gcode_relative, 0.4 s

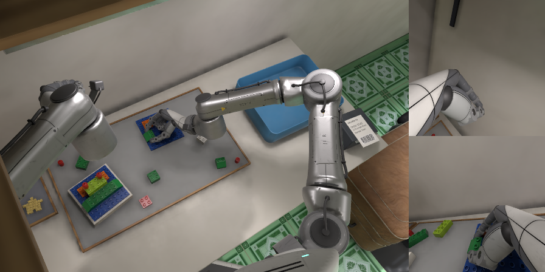R 652 -92 35, 9 76 -64, 99 -12 -1, 15, tips 15 28 134, 17 70 135, 7 48 68, -11 46 61. L 695 82 379, 63 -53 -57, -64 -77 0, 0, tips 17 -43 133, 19 -56 135, 7 -47 74, -11 -45 66. Camera 160 162 1065, 33 -35 -88, -56 -82 12

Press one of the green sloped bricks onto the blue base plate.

T1 G91 G1 X-0.1 Y0.4 Z7.2 A0.3 B-0.1 C0.2 S13.4
T1 M100 (thumb) 0.0 -18.9 5.3
T1 M100 (index) -2.6 17.3 5.8
T2 G91 G1 X0.8 Y0.3 Z-0.5
